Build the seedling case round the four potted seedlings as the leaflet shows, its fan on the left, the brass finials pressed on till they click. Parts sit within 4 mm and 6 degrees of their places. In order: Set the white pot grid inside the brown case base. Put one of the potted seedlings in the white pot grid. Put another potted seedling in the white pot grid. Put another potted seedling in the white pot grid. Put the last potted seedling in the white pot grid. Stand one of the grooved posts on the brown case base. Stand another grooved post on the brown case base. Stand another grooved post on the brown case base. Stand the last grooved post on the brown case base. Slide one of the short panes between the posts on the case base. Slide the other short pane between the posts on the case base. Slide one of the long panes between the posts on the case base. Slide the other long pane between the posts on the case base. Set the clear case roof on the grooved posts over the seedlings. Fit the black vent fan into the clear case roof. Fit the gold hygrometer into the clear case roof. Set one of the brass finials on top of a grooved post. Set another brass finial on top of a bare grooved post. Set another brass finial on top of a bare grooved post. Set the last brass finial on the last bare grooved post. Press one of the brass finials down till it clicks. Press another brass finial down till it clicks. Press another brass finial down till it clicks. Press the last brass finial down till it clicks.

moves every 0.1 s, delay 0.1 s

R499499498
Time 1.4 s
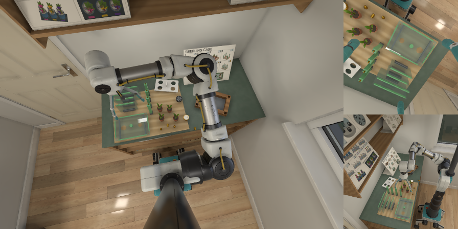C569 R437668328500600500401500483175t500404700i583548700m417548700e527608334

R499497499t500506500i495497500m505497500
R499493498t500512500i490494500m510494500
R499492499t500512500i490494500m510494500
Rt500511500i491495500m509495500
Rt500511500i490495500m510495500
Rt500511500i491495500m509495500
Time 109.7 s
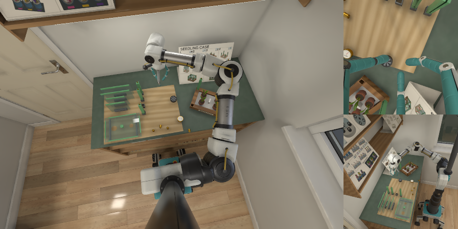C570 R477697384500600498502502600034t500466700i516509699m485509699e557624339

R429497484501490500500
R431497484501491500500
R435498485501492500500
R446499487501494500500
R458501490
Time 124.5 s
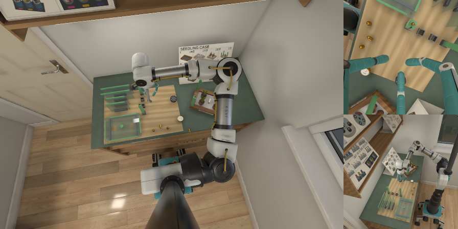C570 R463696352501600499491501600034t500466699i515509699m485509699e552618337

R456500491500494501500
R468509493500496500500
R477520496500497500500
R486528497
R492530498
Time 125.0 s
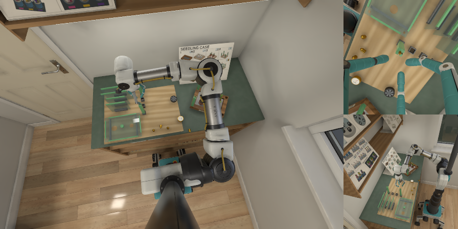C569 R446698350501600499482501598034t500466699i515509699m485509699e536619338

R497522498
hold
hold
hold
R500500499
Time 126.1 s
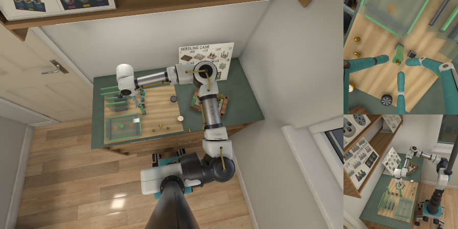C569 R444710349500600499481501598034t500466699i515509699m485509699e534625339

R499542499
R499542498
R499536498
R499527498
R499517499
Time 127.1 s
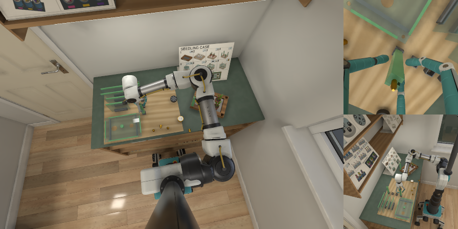C570 R444729349500600500482500598034t500466699i515509699m485509699e533635341

hold
Rt500506502i485491494m515491494
Rt500518496
Rt500518496i485491494m514491494
Rt500518495i486492493m514492493
Rt500517495m513490493
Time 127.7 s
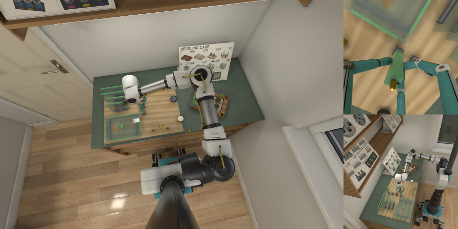C570 R444729349500600500482500598012t500476698i505504696m495504695e533635341

Rt500517495i487490493
hold
hold
hold
R499491499
R499482499
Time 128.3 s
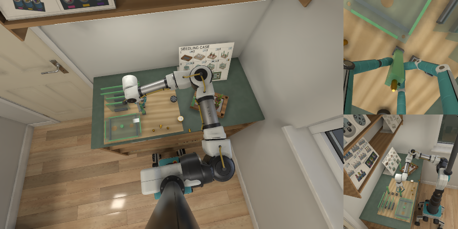C570 R444729349500600500482500598011t500477698i504504695m496504695e533634341

R499473499
R500466498e504481496
R504456500500499500500
R511448503500497500500
R527451508500492500500
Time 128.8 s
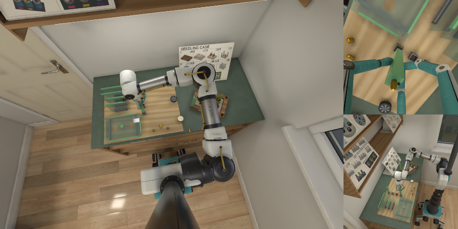C570 R446715350500600500481500598011t500477698i504504695m496504695e536627340

R544460514500487500500
R554470517500482500500e553489498
R557477518500478499500
R555481516500476499500
R552484515500475499500
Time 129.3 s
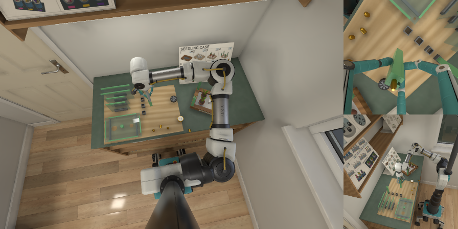C570 R465703357500600500458499591011t500477698i504504695m496504695e555622339

R551486514500475499500
R551487514501474499500
R551487513501474499500e546503490
R551488512501474499500
R551489511500474499500
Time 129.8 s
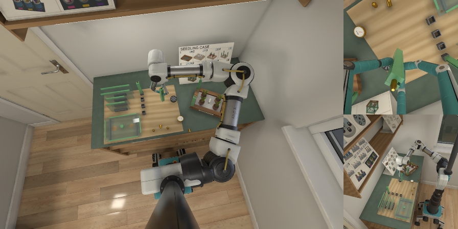C570 R486698363500600501429499570011t500477698i504504695m496504695e574624336

R551490511500474499500
R552491511500474499500
R552491510500474499500e539507484
R552492510500475499500
R552493509500475498500
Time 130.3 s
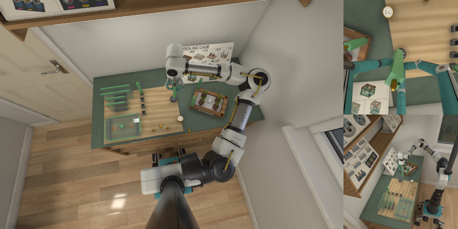C570 R504695367500600501410499544011t500477698i504504695m496504695e587627331

R553494509500474499500
R553495508501474499500
R553496507501474499500e535509478
R553496506501474499500
R553497506500474498500
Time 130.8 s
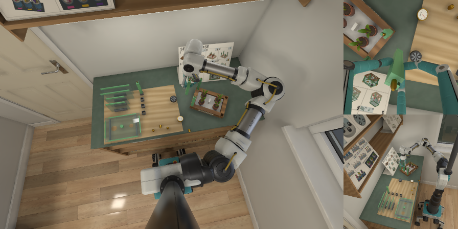C570 R526693371500600502400500510011t500477698i504504695m496504695e602630324

R553498506500474498500
R553499506500474498500
R553500505500474499500
R554501504500474499500
R554502503500475499500e526512474
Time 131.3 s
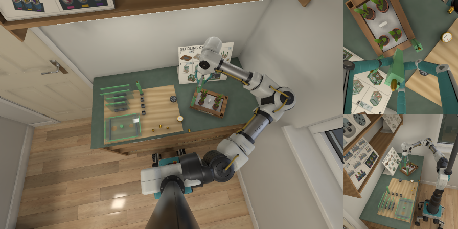C570 R547693375501600502404501474011t500477698i504504695m496504695e614635315

R554503503500475499500e525511473
R553503502500474499500e522510475
R553504502501474498500e521512475
R553504501501474498500e520510474
R553506500500474498500
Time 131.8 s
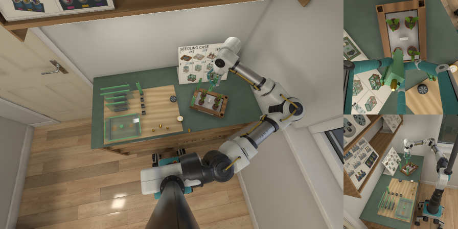C569 R569695377501600502419502442011t500477698i504504695m496504695e623639305

R554506500500474499500
R553507499500474499500
R552508499500475499500
R547507499501478499500
R541507498501482499500
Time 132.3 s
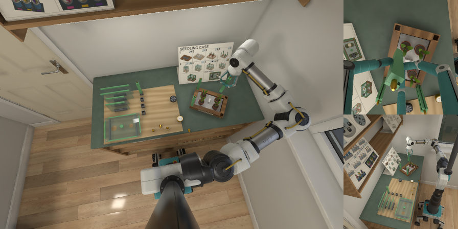C569 R592698377501600502446502416011t500477698i504504695m496504695e630644294

R538511498501485499500
R536518498500486499500
R530533498500488499500
R523546498500490499500
R513549498
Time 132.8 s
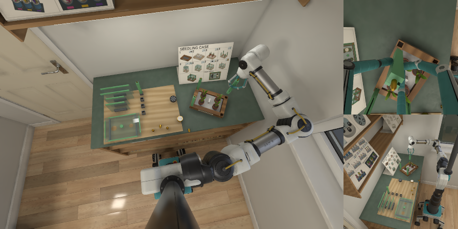C569 R605706377501600503462503407011t500477698i504504695m496504695e633647289

R506543498
R501528498
hold
hold
hold
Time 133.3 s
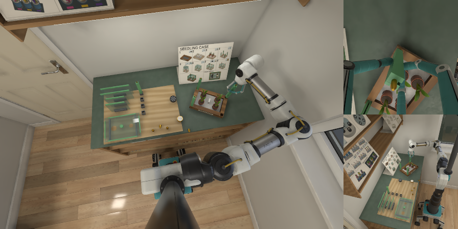C569 R608720377501600503466503406011t500477698i504504695m496504695e634651286

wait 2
R498500498
R497501498
R497501498
R498501498
R498502498
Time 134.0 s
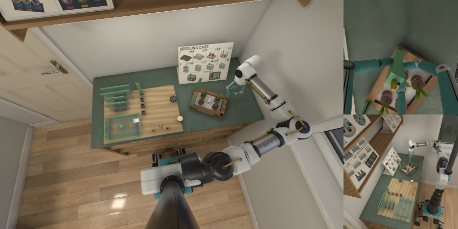C569 R607721377501600503466503406011t500477698i504504695m496504695e634651286

R499503498
R499504498
R499505499
R499505499
R499505499
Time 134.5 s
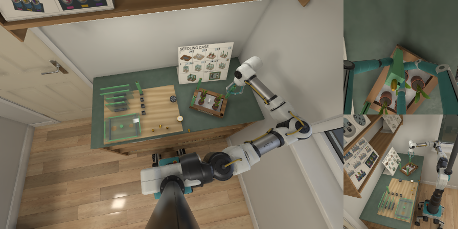C569 R607723377501600503466503406011t500477698i504504695m496504695e634651286

R499505499
R499505499
R499505499
R499506499
R499506498
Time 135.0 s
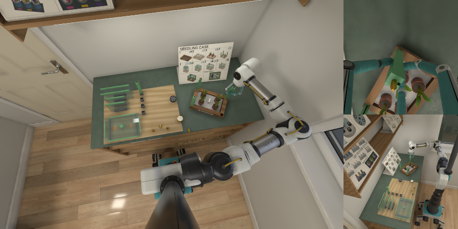C569 R607725377501600503466503406011t500477698i504504695m496504695e634652286

R499506498
R499505498
R499505499
R499505499
R499505499
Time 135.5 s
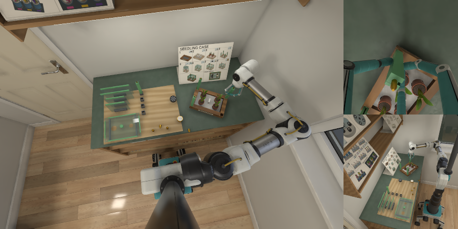C569 R607729377501600503466503406011t500477698i504504695m496504695e634653286

hold
hold
hold
hold
Rt500492500i508504499m489505504
Rt500489500i506504498
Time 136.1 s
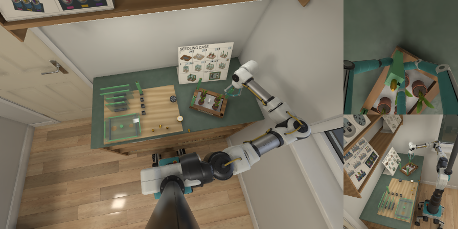C569 R607730377501600503466503406013t500476698i505505695m495505695e634653286

Rt500489500i506504498m487505505
Ri508505502m493503503
Rt500500501i505501504m498501501
Ri501499503m501500500
Ri499498503m502499499
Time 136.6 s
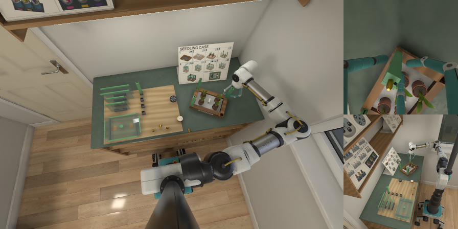C569 R607730377501600503466503406036t500466699i515510696m483510700e634653286

Ri500500502
Ri502500502
Ri501500501
hold
hold
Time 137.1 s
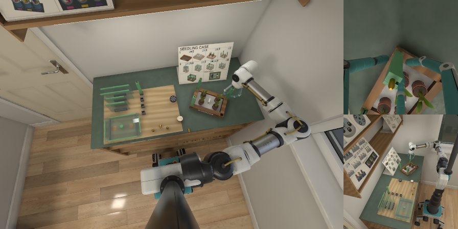C569 R607730377501600503466503406034t500466699i515509699m484509699e634653286

hold
hold
hold
hold
hold
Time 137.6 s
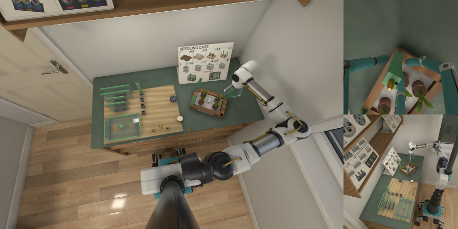C569 R607730377501600503466503406033t500466699i515509699m484509699e634653286

hold
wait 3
R499487498
R499473498
R499455499e500490501
R499442498
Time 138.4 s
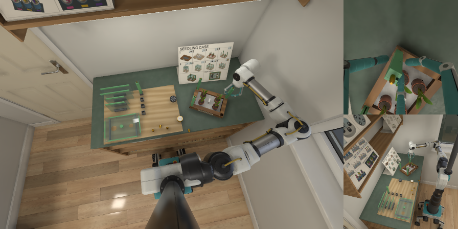C569 R607724377501600503466503406033t500466699i515509699m484509699e634652286

R497433499
R493434499
R484446500
R475462500499501500500
R467478500499503500500e492491513
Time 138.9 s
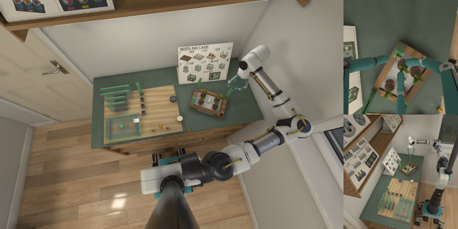C569 R603702377501600503466504406033t500466699i515509699m484509699e633648290

R461489501500504500500e492491514
R451495502500506500500
R440497502500509501500
R432497502500511501500
R428497503500513501500
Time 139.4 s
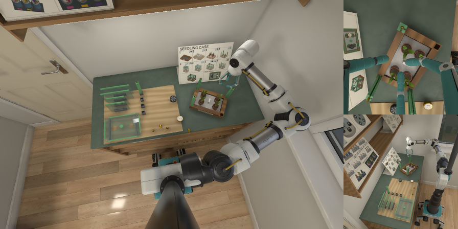C569 R587698378501600503458503409033t500466699i515509699m484509699e629644295

R426498503500513501500
R426498503499514501500e473490535
R426498503499514501500e469486536
R426498503500514501500
R426498503500514500500
